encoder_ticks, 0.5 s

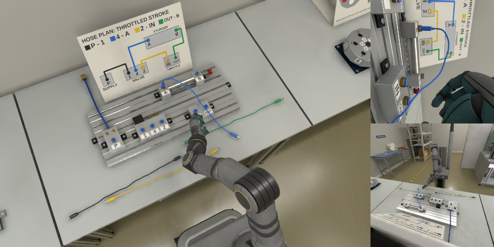R joints 1 30 12 121 61 -55 -78, 540 -61 959, 21 -71 -67, 96 0 29, 14, tips 14 21 91, 14 58 92, 5 36 62. Torso joints 582. Camera 191 247 2048, 32 -21 -92, -44 -89 4
2055,2387,2183,3420,2738,1422,1157,14,14,21,91,14,58,92,5,36,62,582

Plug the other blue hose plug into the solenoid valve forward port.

2158,2380,2190,3424,2883,1480,1228,14,14,21,91,14,58,92,5,36,62,582
